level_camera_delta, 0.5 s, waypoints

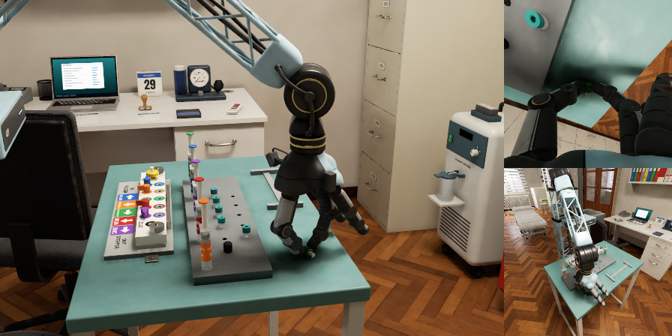R 92 442 824, 0 100 0, 81 0 58, 13, tips 0 -19 175, 30 118 162, 0 17 177, -30 116 164. Camera 466, 0 34 94, 100 1 0

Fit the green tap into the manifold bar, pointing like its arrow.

R514501465500435499498t500501500i500502499m500499500r500504496
